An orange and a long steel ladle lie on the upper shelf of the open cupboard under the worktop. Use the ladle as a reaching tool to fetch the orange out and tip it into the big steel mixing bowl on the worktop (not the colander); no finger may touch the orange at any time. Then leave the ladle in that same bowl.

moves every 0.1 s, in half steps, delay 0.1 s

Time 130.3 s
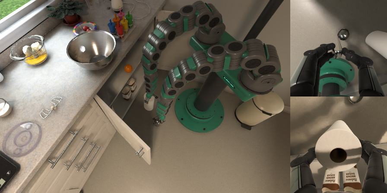C560 R496820428493599509444504417088t500446646i512551647m488552646e497688421 L521822373499600505451495587012t500515645i512484646m488488646e529691375

R485480526 L514470475484500491500t500492497i500509497m500505498e511476536
R489482522 L514472478487500491500t500493497i500505498m500505498e512480535
R491484519 L513474479488500492500t500494498i500504499e516484533
R495488514 L509480484491500495500e514488526
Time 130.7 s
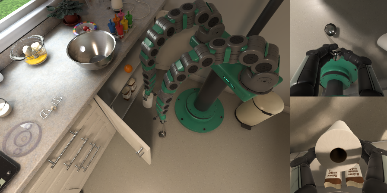C560 R493816433493599509445504417088t500446646i512551647m488552646e494684427 L523816368505600496450506587002t500510643i512490644m488490645e531685381

R496490510 L506484487493502496500m500504499
hold
Li500505499
Lm500505499
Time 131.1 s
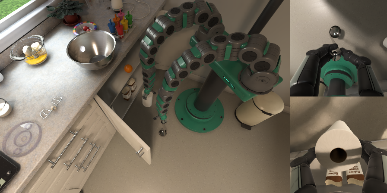C560 R493814435493599509444504417088t500446646i512551647m488552646e494682429 L524813366507599492451510587001t500509643i512491645m488490645e533683384

Lt500494498
R497498500 L499496499
R493490493500494503500 L489484498504510498500
R486482485500490506500 L477468496508522497500t500493497i500505498m500505498
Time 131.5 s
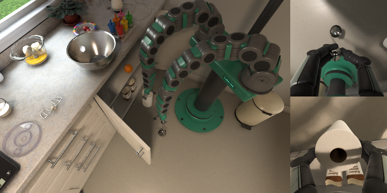C560 R492814435493599509445504417088t500446646i512551647m488552646e493682429 L524813366507599492452510587001t500509644i512491645m488491645e533683385

R482476478502488507500 L466452494512534495500
R480474477502488507500 L457442494515542495500
R477470474502486507500 L453438493517544496500
R474466475502484510500 L457438494515546498500
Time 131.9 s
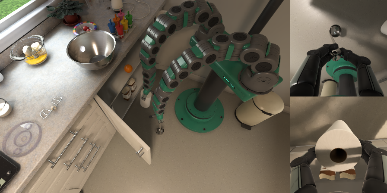C560 R488809430487599509452502412088t500446646i512551647m488552646e495678425 L517803365509600499476503597001t500509644i512491645m488491645e529675378

R473464470502482510500 L457436494515546498500
R473466470502482510500 L457436494513546498500
R470468471502482510500 L463436491513546498500
R469468472503482511500 L461434492513546498500
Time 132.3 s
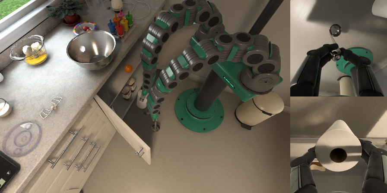C560 R482801423479597508465500406088t500446646i512551647m488552646e498670418 L507788364511599506512492599001t500509644i512491645m488491645e524661368

R466468475503482511500 L460430494514546499500
R466472475503484511500 L463432494513546501500
R463476478502484513500 L463430494511546502500
R463480481501484511500 L464428492510546501500t500495498i500504499m500504499
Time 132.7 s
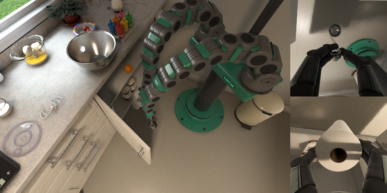C560 R475796419471596507475500403088t500446646i512551647m488552646e499667414 L501776363513599510540486590001t500509644i512491645m488491645e521652364

R462484485502486510500 L463426494511546502500i500503499m500503499
R461488487502486510500 L464428492511546502500i500504499m500504499
R458492490502486513500 L468428491510546501500t500495498i500503499m500503499
R457494494502488513500 L467426492509546502500t500494498i500504499m500504499
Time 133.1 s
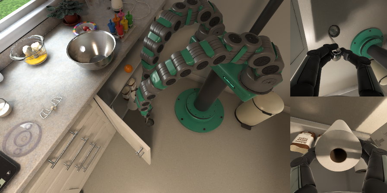C560 R466793416463593505487500401088t500446646i512551647m488552646e498665414 L493759361515598513570480568001t500509644i512491645m488491646e518639360

R457496494501488511500 L470424495510546504500t500496498i500503499m500503499
R457496497501488511500 L470424495509546505500t500495498i500504499m500504499
R457498500501490511500 L473424495507546504500i500505498
R457498500501490511500 L474424493507546504500t500494498
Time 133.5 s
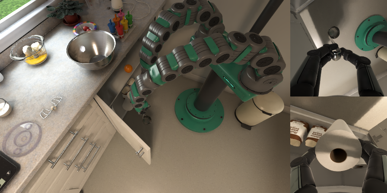C560 R458792415457590503494500400088t500446646i512551647m488552646e496667416 L487745360516598513588480544001t500509644i512491646m488491646e517630358

R460498499500492508500 L471422493509546505500t500493497
R465498501500494508500 L471420493509546505500i500505498m500505499
R469498505502494507500 L471418493509548505500t500492496m500505498
R472500507502496507500 L474420493506548505500i500506497m500506498
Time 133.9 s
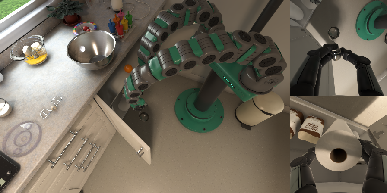C560 R450792415452588501499500400088t500446646i512551647m488552646e493669419 L482729359516598513598483512001t500509644i512491646m488491646e517620357

R472500507502496504500 L478424494506546505500t500491496i500507497
R475502507502496504500 L477422493507546507500t500493497i500506498m500504499
R475502507502498504500 L478420494507546507500t500495498i500504499m500503499
R475502510502498504500e493510520 L476418494506546508500
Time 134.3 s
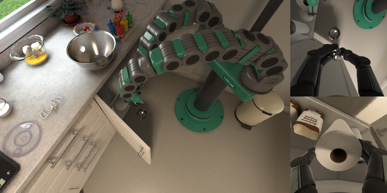C560 R445793417449586501502502400088t500446646i512551647m488552646e491670422 L477712357516598512597487478001t500509644i512491645m488491646e518610357

R478500507502498504500 L477418493505546510500t500494497
R483500507m500488501 L480422496505546507500i500505498
R486502504500498503500 L484434494503538505500
R486502506 L487452497503528505500t500493497i500506498m500504499
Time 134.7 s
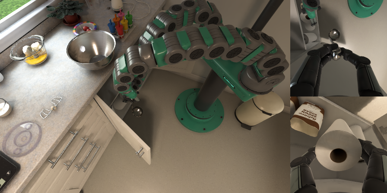C560 R440793418448585501503503400088t500446646i512551647m488552646e489672424 L472696356513599510585494448001t500509644i512491646m488491646e519600357

L493472499503516503500
R497498503 L497490500
hold
hold
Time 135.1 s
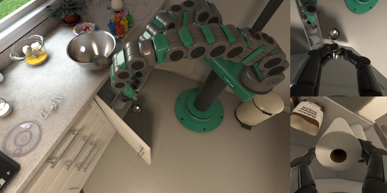C560 R439793419447585501503503400088t500446646i512550647m488551647e488673426 L471691355512599510579496439001t500509644i512491646m488491646e520597357

R510508501500500503500
R517518502t500513500i500489500m500490500 Lt500492496i500506497
R520522504 Lm500505498
R517520502t500511500i500490500m500491500 Lt500491496
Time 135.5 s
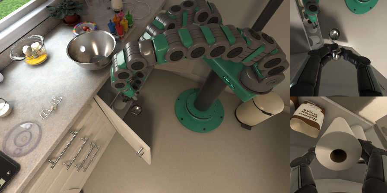C560 R441796419446584501503503400088t500446646i512551647m488551647e489674426 L471691355512599510580496440001t500509644i512492646m488491646e520597357

R513518501m500492500 Li500506497
R507516501500500503500i500491500
R499510501500498506500t500511501 Li500507497
R493502499499498510500
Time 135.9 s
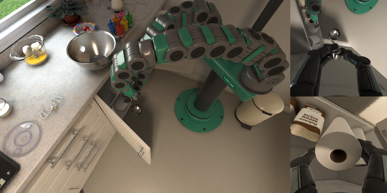C560 R443799420445584501503503400089t500446645i512551647m488552647e490678427 L471691356512599510580496440000t500509644i512492645m488492646e520597357

R484498499499500513500
R480498501498500514500m500492500
R477500498497500516500
R474498499498500517500
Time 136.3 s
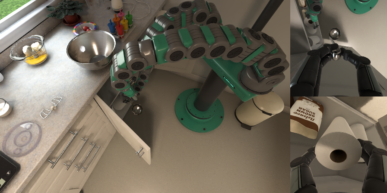C560 R439799420439579500503503400089t500445646i512551647m488552647e491682428 L471691356512599510580496440000t500509644i512492645m488492646e520597356

R472496499498500517500
R472496499498498517500
R472500499498498517500
R473502497497500516500
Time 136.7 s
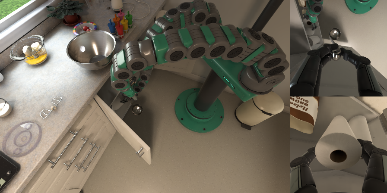C560 R433799419431572499504502400090t500445646i512551647m488552647e492686431 L471691356512599510580496440000t500509644i512492645m488492646e520597357

R474502499498500514500
R474502499498500514500
R473504500498500514500
R473504500499500513500e500528506
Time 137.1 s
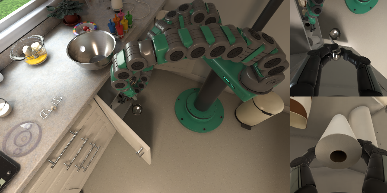C560 R428799419424565498503501400090t500445646i512551647m488552647e492692433 L471691356512599510580496440000t500509644i512492645m488492646e520597357

R479502500499498510500e500522503
R484502499498498509500e500516503
Re500512503
hold
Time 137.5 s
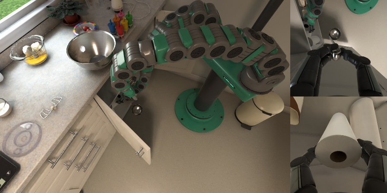C560 R423800419420560497504500400090t500445646i512551647m488552647e492697434 L471691356512599510580496440000t500509644i512492645m488492646e520597357

hold
R510496501501502496500
R520494502502502489500
R530490503503500481500
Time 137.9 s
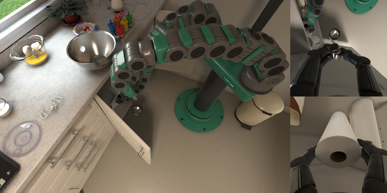C560 R425800419422563498503500400090t500445646i512551647m488552647e492695433 L471691355512599510580496440000t500509644i512492645m488492646e520597356

R533488505503500479500
R534488504503502479500
R536492502503502476500
R530494500503502476500
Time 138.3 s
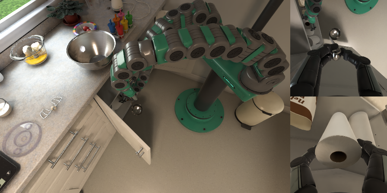C560 R432798420431573499503502400090t500445646i512551647m488552647e491687430 L471691356512599510580496440000t500509644i512492645m488492646e520597357

R523494499503502476500
R521498497503502479500
R520502496502500483500
R511506499501500490500
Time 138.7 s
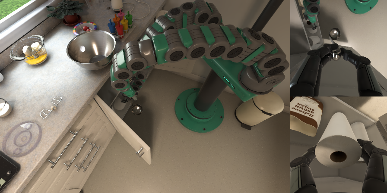C560 R437798420443582501503503400090t500445646i512551647m488552647e489679427 L471691356512599510580496440000t500509644i512492645m488492646e520597357

R504506498501500496500
R500504500
hold
hold
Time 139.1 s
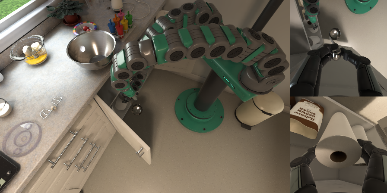C560 R438799419445584501503503400090t500445646i512551647m488552647e488679426 L471691355512599510580496440000t500509644i512492645m488492646e520597356

hold
R500504500
R500508500t500508500i500493500m500494500
Rt500503500i500498500m500498500
